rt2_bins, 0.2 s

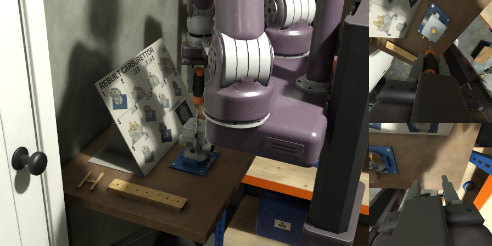R 287 -397 172, -1 1 -100, 22 -97 -1, 50. L 268 -141 265, -1 0 -100, -91 -42 0, 32. Base. Camera -191 1050 852, 34 -81 -48, -92 -40 3

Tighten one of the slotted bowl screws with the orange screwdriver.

0 128 128 128 128 128 128 120 127 128 128 127 129 37 192 128 128 128
